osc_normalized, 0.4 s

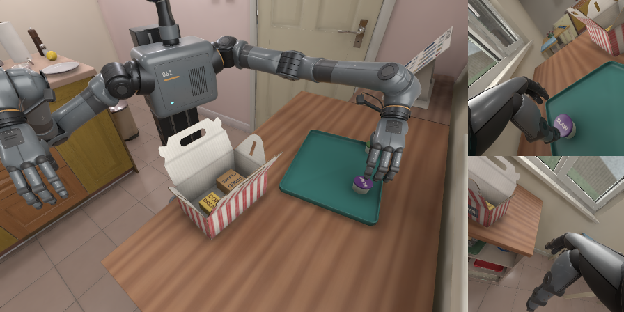R 386 -467 183, 0 0 -100, 100 0 0, 96, tips 17 -13 122, 29 106 123, 6 107 125, -18 107 121. L 766 232 100, 9 -15 -98, -49 85 -18, 63, tips 17 -7 124, 27 -86 125, 6 -87 125, -16 -87 121. Base. Camera 925 -314 539, -64 41 -65, 57 82 -5

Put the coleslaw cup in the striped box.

[0.000, 0.000, 0.000, 0.000, 0.000, 0.000, -1.00, 0.000, 0.000, 0.000, 0.000, 0.000, 0.000, 0.000, 0.000, 0.000, 0.000, 0.000, 0.000, -0.024, 0.017, -0.225, 0.000, 0.000, 0.000, -0.33, 0.000, 0.000, 0.000, 0.000, 0.000, 0.000, 0.000, 0.000, 0.000, 0.000, 0.000, 0.000, 0.000, 0.000, 0.000]
